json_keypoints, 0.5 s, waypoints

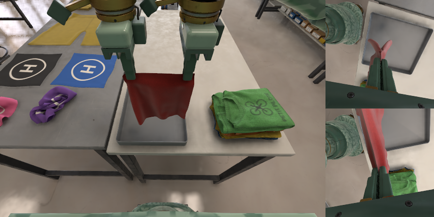R 422 -59 293, -1 1 -100, 100 1 -1, 2. L 420 75 296, -1 0 -100, 100 1 -1, 2. Base. Head 0 54. Camera 158 0 515, 59 0 -81, 0 -100 0
{"right": {"points": [423.0, -59.7, 413.1, 410.5, -59.1, 293.2, 432.7, -58.9, 293.0]}, "left": {"points": [421.5, 75.6, 416.5, 431.0, 75.2, 296.3, 409.3, 75.0, 296.6]}, "base": [0.0, 0.0, 0.000], "head": [-0.001, 0.944]}

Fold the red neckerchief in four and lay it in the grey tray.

{"right": {"points": [399.7, -52.2, 394.8, 383.0, -52.5, 275.5, 403.8, -52.3, 274.4]}, "left": {"points": [398.9, 82.9, 397.7, 402.2, 82.3, 277.3, 381.9, 82.1, 278.5]}, "base": [0.1, 0.2, 0.000]}
